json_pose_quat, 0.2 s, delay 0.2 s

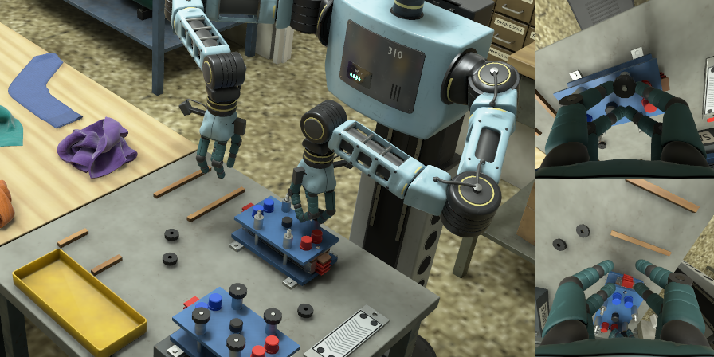R 423 -153 146, 0 0 -100, -94 -34 0, 27, tips 18 -22 131, 19 22 131, -19 22 131, -19 -21 131. L 365 54 109, 0 -1 -100, 33 94 -1, 21, tips 18 18 130, 19 -19 131, -19 -5 126, -19 5 126. Base. Camera 1442 818 1125, -63 -52 -58, -68 73 9
{"right": {"position": [0.423, -0.153, 0.146], "rotation": [0.002, -0.819, 0.574, 0.001], "gripper": 0.027, "thumb": [0.018, -0.022, 0.131], "index": [0.019, 0.022, 0.131], "middle": [-0.019, 0.022, 0.131], "ring": [-0.019, -0.021, 0.131]}, "left": {"position": [0.365, 0.054, 0.109], "rotation": [0.000, 0.169, 0.986, -0.003], "gripper": 0.021, "thumb": [0.018, 0.018, 0.130], "index": [0.019, -0.019, 0.131], "middle": [-0.019, -0.005, 0.126], "ring": [-0.019, 0.005, 0.126]}, "base": [0.000, 0.000, 0.000]}

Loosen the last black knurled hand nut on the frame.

{"right": {"gripper": 0.028, "ring": [-0.019, -0.022, 0.131]}, "left": {"position": [0.361, 0.048, 0.109], "rotation": [0.000, 0.337, 0.941, 0.000], "gripper": 0.028, "thumb": [0.018, 0.023, 0.131], "index": [0.019, -0.024, 0.131], "middle": [-0.019, -0.009, 0.126], "ring": [-0.019, 0.010, 0.126]}}
